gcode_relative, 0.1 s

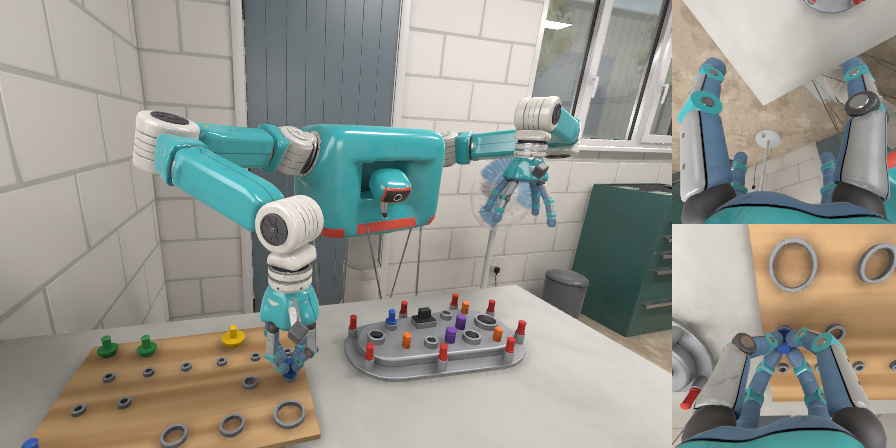R 431 -437 923, -1 0 -100, -88 -48 1, 10, tips 0 -11 124, 12 0 124, 0 13 124, -12 0 124. L 412 122 1092, 0 0 -100, 0 -100 0, 126, tips 0 73 123, 73 0 123, 0 -73 123, -73 0 123. Base. Camera 812 -593 1253, -83 49 -27, 50 86 4

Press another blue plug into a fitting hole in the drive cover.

T1 G91 G1 X0.2 Y-0.5 Z0.3 A0.0 B0.0 C0.0 S0.0
T1 M100 (thumb) 0.0 0.2 -1.1
T1 M100 (index) -1.9 0.0 -1.8
T1 M100 (middle) 0.0 -1.6 -1.6
T1 M100 (ring) 1.5 0.0 -1.5
